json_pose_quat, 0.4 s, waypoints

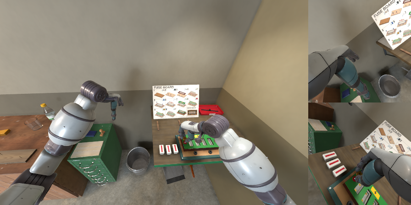R 546 -163 97, 0 -1 -100, 82 57 -1, 13, tips 21 40 153, 34 72 155, 9 76 155. L 649 298 211, 0 0 -100, -100 0 0, 119, tips 21 13 152, 30 -130 154, 6 -130 154. Base. Camera 139 6 683, 79 6 -61, 8 -100 0
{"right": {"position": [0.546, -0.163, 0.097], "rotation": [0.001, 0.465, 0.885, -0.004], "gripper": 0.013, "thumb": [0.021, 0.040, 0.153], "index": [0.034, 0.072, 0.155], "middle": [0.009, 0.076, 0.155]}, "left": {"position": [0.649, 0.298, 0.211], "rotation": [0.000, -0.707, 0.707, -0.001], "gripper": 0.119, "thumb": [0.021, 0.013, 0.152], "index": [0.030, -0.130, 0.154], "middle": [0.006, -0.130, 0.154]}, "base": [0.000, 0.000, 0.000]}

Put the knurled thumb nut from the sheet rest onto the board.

{"right": {"position": [0.534, -0.169, 0.093], "rotation": [-0.002, 0.453, 0.892, -0.005], "gripper": 0.000, "thumb": [0.022, 0.054, 0.149], "index": [0.033, 0.066, 0.153], "middle": [0.009, 0.069, 0.152]}, "left": {"position": [0.649, 0.298, 0.210], "rotation": [0.001, -0.707, 0.707, 0.000]}}
